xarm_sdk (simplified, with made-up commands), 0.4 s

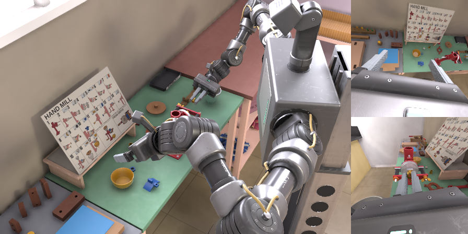R 372 -275 864, 48 86 -20, 87 -43 22, 12. L 511 272 1117, 60 -45 -66, -60 -80 0, 110. Base. Camera 318 1047 1908, 8 -75 -65, -99 -10 0
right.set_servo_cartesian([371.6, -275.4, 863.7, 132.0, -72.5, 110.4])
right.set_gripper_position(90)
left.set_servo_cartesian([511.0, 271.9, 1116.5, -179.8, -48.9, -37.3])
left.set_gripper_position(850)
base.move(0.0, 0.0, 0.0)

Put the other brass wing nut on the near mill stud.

right.set_servo_cartesian([330.5, -275.8, 832.1, 93.6, -74.7, 150.8])
right.set_gripper_position(0)
left.set_servo_cartesian([511.2, 272.1, 1116.3, -179.8, -48.9, -37.3])
